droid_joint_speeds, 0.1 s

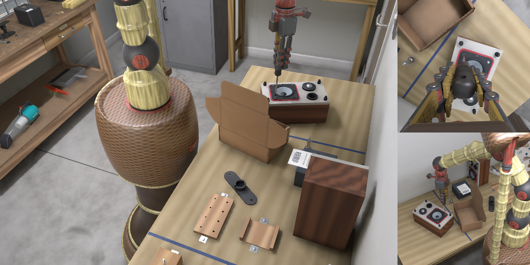R joints -30 -2 29 100 0 53 168, 456 242 270, -1 -1 -100, -66 75 0, 29. Torso joints 290. Base. Camera 692 -876 935, -35 66 -66, 91 41 -7

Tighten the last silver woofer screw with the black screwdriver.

[0.01, 0.00, -0.01, 0.00, 0.03, 0.01, -1.96, 0.84, 0.000, 0.000, 0.000, 0.00]
